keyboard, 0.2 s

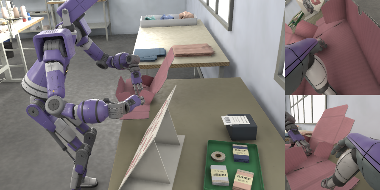R -90 714 1386, 0 70 72, 77 -46 45, 68, tips 15 6 124, 21 88 125, 4 88 125, -12 88 122. L -84 782 1682, 2 100 -2, -20 2 98, 96, tips 15 37 105, 21 -129 107, 2 -131 108, -13 -131 105. Base. Camera 1579, -2 43 90, 100 5 0

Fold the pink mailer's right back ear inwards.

R> a14 s13 k3 q3 l6 L> middle 1 1 0
